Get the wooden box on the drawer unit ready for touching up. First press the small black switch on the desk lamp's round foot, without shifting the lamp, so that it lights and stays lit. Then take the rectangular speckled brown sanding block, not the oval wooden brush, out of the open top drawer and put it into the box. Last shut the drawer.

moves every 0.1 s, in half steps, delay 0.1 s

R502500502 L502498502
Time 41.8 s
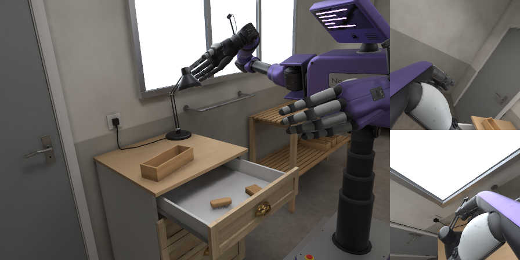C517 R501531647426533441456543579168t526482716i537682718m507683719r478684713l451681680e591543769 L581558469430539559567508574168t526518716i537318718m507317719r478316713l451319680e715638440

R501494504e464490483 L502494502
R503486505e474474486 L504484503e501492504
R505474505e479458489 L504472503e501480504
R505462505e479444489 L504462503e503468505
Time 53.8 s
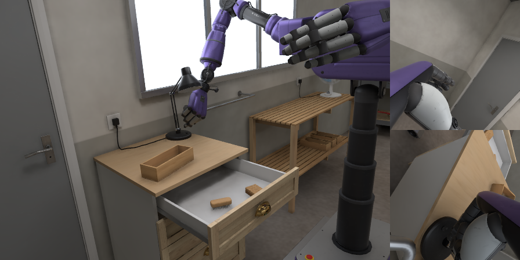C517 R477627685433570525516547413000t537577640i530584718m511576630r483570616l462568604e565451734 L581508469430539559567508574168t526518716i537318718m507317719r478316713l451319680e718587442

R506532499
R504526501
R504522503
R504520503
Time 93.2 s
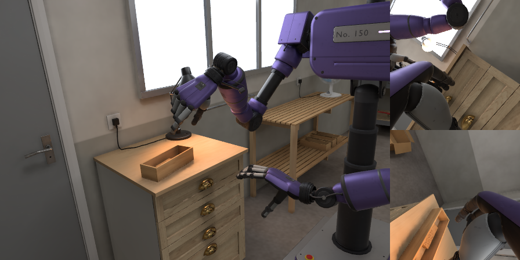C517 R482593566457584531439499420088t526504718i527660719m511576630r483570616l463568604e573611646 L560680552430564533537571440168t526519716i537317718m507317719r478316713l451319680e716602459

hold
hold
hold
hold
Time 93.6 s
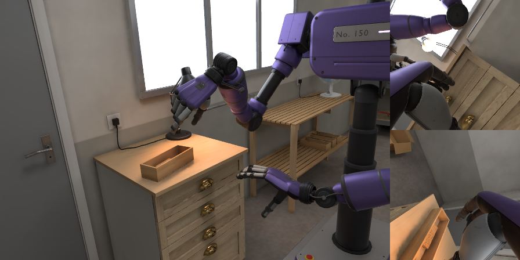C517 R482593566457584531439499420088t526504718i527660719m511576630r483570616l463568604e573611646 L560680552430564533537571440168t526519716i537317718m507317719r478316713l451319680e716602459

hold
hold
hold
hold
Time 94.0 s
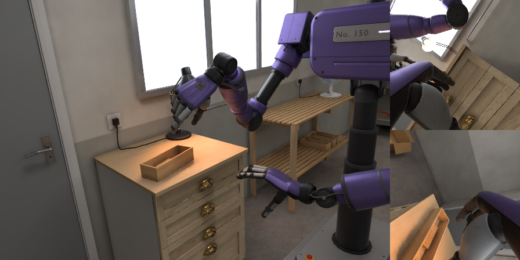C517 R482593566457584531439499420088t526504718i527660719m511576630r483570616l463568604e573611646 L560680552430564533537571440168t526519716i537317718m507317719r478316713l451319680e716602459

done
